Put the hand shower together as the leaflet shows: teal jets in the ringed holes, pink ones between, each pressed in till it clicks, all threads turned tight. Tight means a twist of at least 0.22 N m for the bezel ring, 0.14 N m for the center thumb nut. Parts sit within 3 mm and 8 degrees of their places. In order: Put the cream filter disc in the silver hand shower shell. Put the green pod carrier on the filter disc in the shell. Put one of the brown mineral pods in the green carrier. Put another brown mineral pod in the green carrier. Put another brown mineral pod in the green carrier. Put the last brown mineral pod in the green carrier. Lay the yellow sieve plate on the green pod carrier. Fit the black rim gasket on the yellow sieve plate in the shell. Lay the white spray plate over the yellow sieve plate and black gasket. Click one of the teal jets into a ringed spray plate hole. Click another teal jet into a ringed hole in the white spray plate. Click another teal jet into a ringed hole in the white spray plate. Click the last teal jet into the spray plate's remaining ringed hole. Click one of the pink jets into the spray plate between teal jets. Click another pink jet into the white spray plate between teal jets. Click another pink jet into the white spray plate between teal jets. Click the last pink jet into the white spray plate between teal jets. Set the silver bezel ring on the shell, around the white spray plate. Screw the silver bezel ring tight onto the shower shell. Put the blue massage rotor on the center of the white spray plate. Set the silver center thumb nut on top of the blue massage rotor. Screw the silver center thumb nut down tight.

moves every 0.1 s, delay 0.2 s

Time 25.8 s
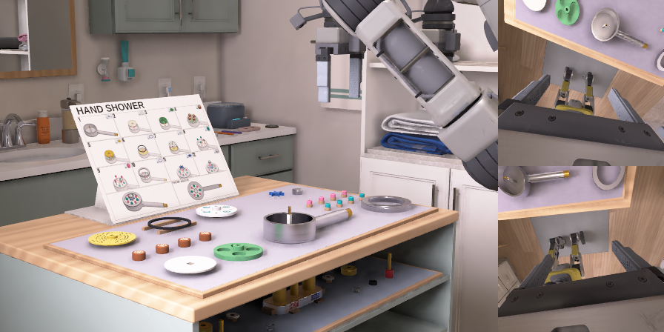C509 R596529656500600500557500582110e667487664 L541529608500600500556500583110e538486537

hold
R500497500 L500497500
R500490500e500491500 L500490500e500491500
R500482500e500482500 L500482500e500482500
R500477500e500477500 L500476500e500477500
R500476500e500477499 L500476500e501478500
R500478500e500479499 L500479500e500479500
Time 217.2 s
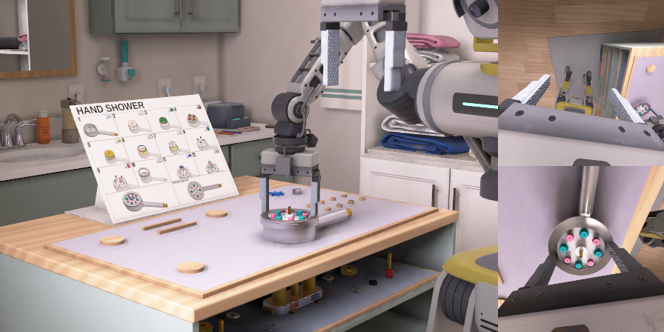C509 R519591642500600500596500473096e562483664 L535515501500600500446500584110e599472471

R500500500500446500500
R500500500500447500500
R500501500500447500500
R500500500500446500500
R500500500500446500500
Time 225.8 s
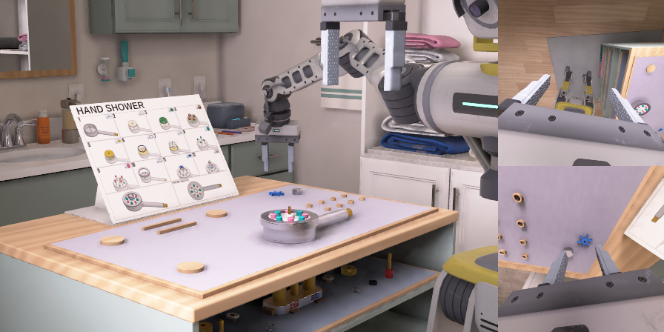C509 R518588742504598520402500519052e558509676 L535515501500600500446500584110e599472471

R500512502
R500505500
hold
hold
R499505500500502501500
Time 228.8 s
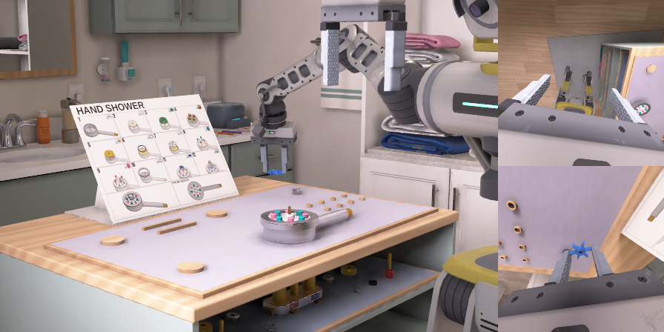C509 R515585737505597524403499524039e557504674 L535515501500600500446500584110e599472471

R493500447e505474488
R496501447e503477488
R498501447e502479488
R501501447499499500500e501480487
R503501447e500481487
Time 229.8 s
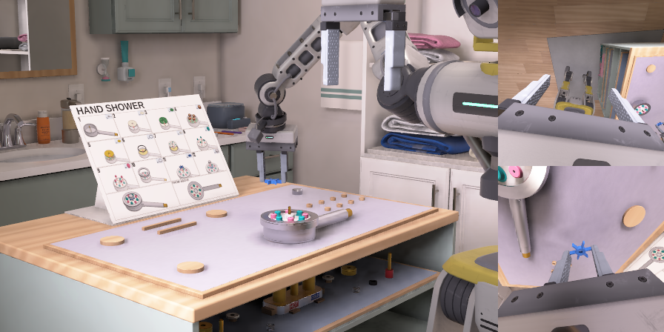C509 R513582681505597524402499522039e561478661 L535515501500600500446500584110e599472471

R509502448e494495493
R509502450e496503501
R508502454e493505502
R506504466500499500500e489505501
R504506479
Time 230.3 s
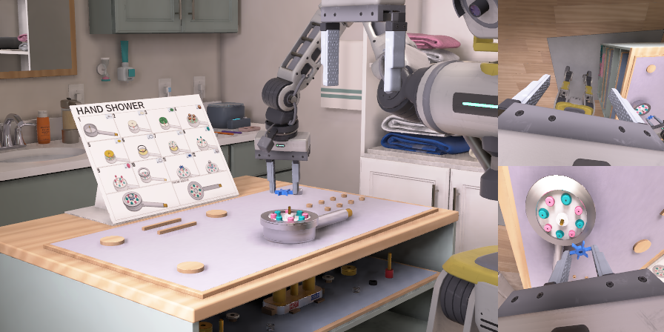C509 R518582653505597524402499522039e558473656 L535515500500600500446500584110e599472471

R501505490
hold
hold
hold
R500503501
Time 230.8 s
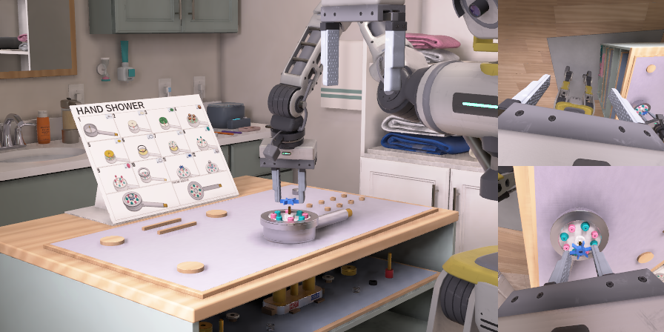C509 R520584642505597524402500521039e554475656 L535515501500600500446500584110e599472471

R500507501499501500500
R500509501
R500510500
R500510500
R500509500
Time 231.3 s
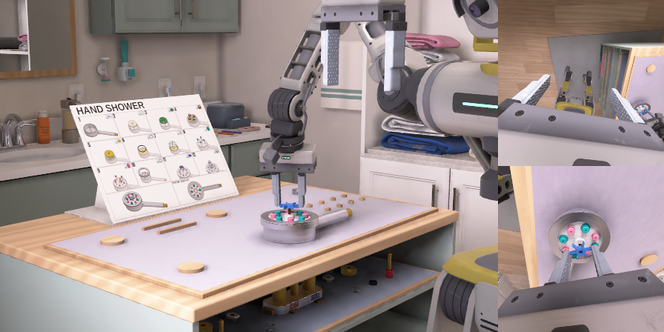C509 R520587643505597523402500522039e552476657 L535515501500600500446500584110e599472471

R500505500
hold
hold
R500500500500500500510
R500500500500500499506
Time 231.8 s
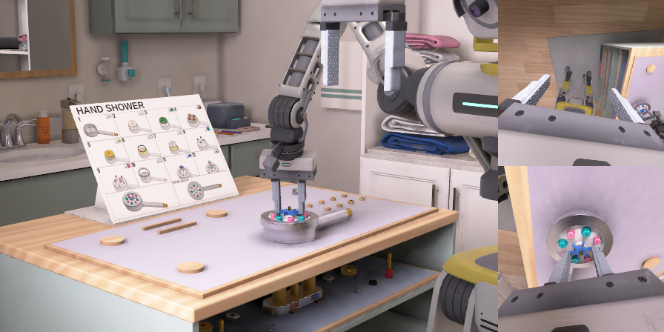C509 R520590643505597523402500522039e549479658 L535515501500600500446500584110e599472471

hold
hold
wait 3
R500493500500497501500
R499486501500491501500
R498480504500476500500e528492502
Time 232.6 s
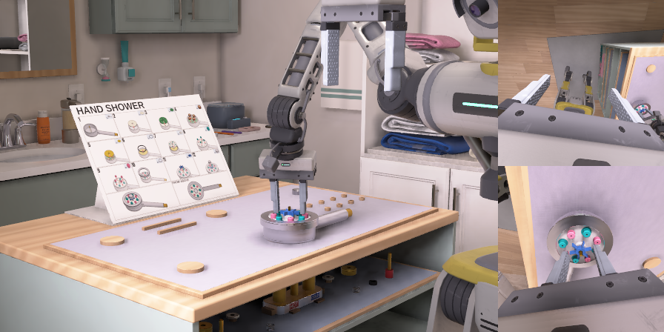C509 R520590643506597523402501522045e549479658 L535515501500600500446500584110e599472471

R497478508500465500500e542501512
R497484522500474500500e540503511
R497493535e528501505
R496499545499498499500e519501502
R496500551
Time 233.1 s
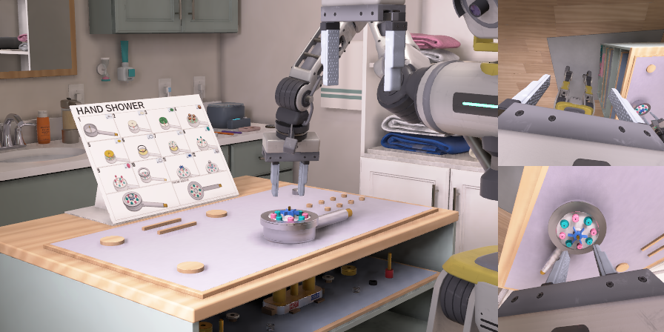C509 R519581647496597523401500483045e565477660 L535515501500600500446500584110e599472471

R498500553
R499499553500500500497
R500499553
R501500553499500500500
R503500553e509517512
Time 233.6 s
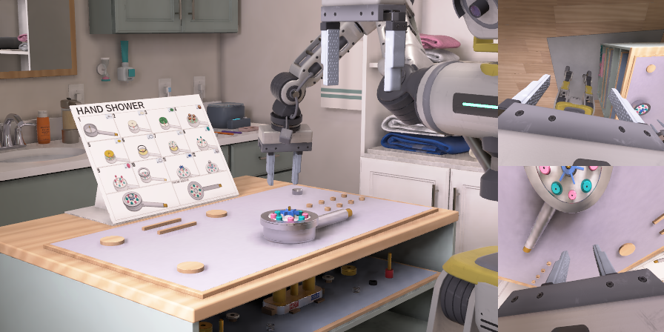C509 R517581674496598522402500481042e573479663 L535515501500600500446500584110e599472471

R505500553e508519512
R507500553500500500500
R509500552
R511500552500500500500
R512500551499500500500
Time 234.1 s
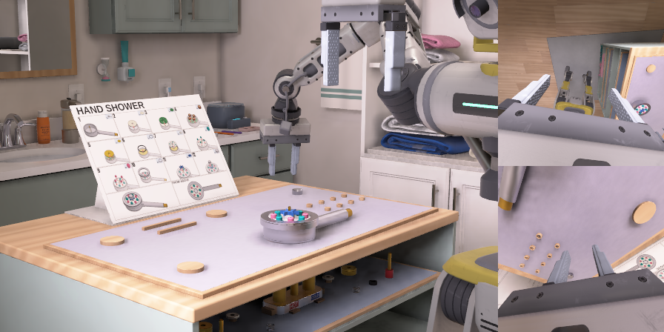C509 R519581703496598520402500482042e577488669 L535515501500600500446500584110e599472471

R514501551
R515503551500500500497
R516507550500500500497
R515513548
R512523540500500499500
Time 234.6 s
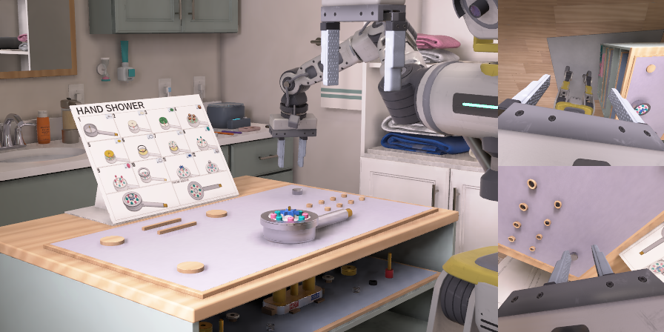C509 R525582730496598518402500482039e576501674 L535515501500600500446500584110e599472471

R509530529
R504527516
R501519506
R500509501
R500503500500500500500
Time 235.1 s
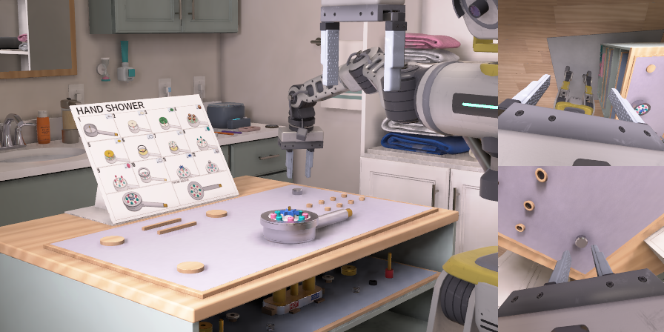C509 R531593749497599517402500482039e567520678 L535515501500600500446500584110e599472471

hold
hold
R499505499
R498510499
R498512500
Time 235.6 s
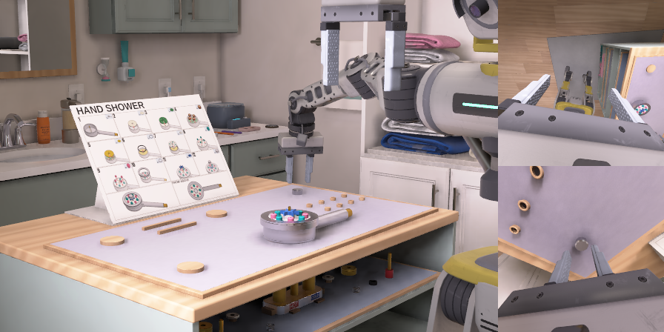C509 R531596749497599517402500482039e566522678 L535515501500600500446500584110e599472471

R499511500
R500510500
R500509500
hold
hold
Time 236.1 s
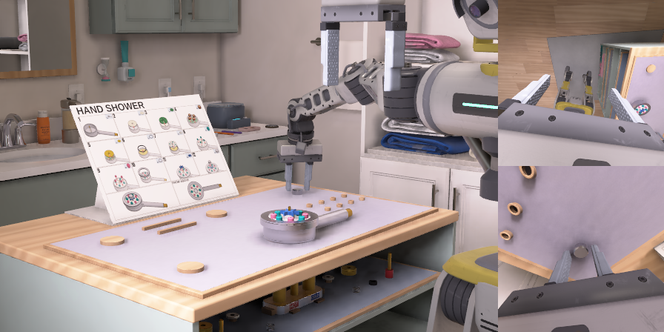C509 R531601749497599517402500482039e564525678 L535515501500600500446500584110e599472471

hold
R500500500500500500477
hold
hold
hold
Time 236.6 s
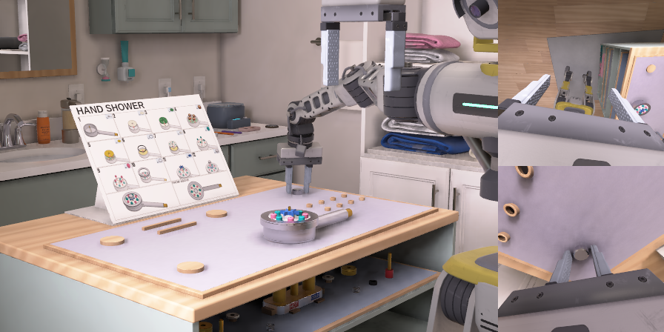C509 R530603749497599517402500482027e564526678 L535515501500600500446500584110e599472471

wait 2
R500493499500493500500
R499484498500485500500
R499474492500471500500e521482501
R497469484500458500500e531479499
R496468473500452501500
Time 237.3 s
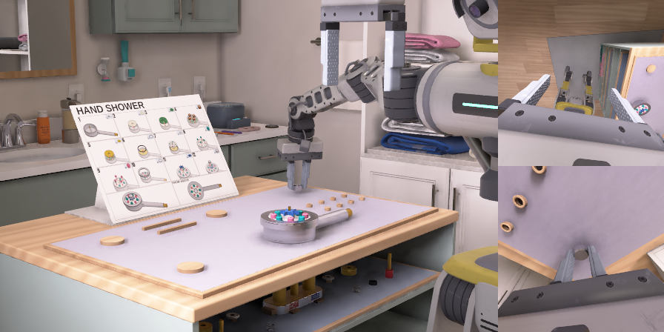C509 R530598748494599516406500466027e566524679 L535515501500600500446500584110e599472471

R494473463500452501500
R493480454499453500500
R493486447499455500500
R493491444499459500500
R493495444499463500500
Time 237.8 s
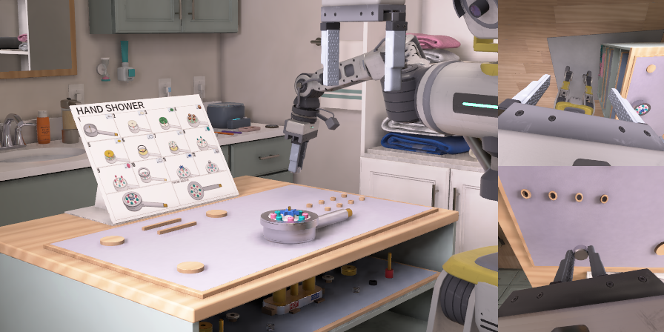C509 R527584729484598507465501406027e584512677 L535515501500600500446500584110e599472471

R493499444499463500500
R494501443499462500500e507484493
R494501443499461500500e492464490
R495501443499461499500e482456488
R495501443499462500500e481465489
